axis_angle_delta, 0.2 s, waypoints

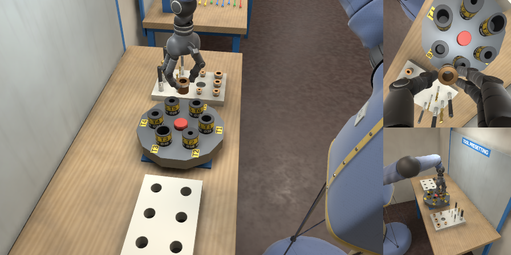R 687 -181 192, 2 1 -100, 71 71 2, 39, tips 0 -31 176, 15 30 178, -15 30 178. Base. Camera 359 629 805, 25 -67 -70, -94 -34 0

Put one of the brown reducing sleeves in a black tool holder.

position: 0.0 5.5 1.2; rotation: 0.99 0.06 0.14 0.4; gripper: 2.4; thumb: 0.0 1.1 -0.4; index: 0.0 -0.8 -0.3; middle: 0.0 -0.8 -0.2
base: 0.0 0.0 0.0
